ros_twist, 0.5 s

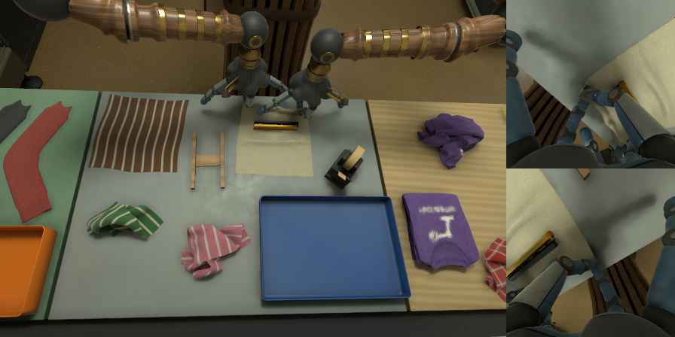R 332 -91 34, 0 0 -100, -99 -14 0, 0, tips 0 -4 175, 143 0 159, 0 15 179, -145 0 158. L 358 98 24, 0 1 -100, 99 14 0, 0, tips 0 5 176, 139 0 161, 0 -14 179, -144 0 159. Base. Camera 890 -125 800, -37 7 -93, 1 100 7

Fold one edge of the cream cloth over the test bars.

right_twist: {linear: {x: 0.012, y: 0.001, z: 0.015}, angular: {x: 0.01, y: 0.03, z: 0.00}}
right_gripper: {position: 0.000}
right_thumb: {thumb_x: 0.000, thumb_y: 0.000, thumb_z: 0.000}
right_index: {index_x: 0.000, index_y: 0.000, index_z: 0.000}
right_middle: {middle_x: 0.000, middle_y: 0.000, middle_z: 0.000}
right_ring: {ring_x: 0.000, ring_y: 0.000, ring_z: 0.000}
left_twist: {linear: {x: 0.003, y: 0.001, z: 0.016}, angular: {x: -0.01, y: 0.03, z: -0.01}}
left_gripper: {position: 0.000}
left_thumb: {thumb_x: 0.000, thumb_y: 0.000, thumb_z: 0.000}
left_index: {index_x: 0.000, index_y: 0.000, index_z: 0.000}
left_middle: {middle_x: 0.000, middle_y: 0.000, middle_z: 0.000}
left_ring: {ring_x: 0.000, ring_y: 0.000, ring_z: 0.000}
cmd_vel: {linear: {x: 0.000, y: 0.000}, angular: {z: 0.000}}
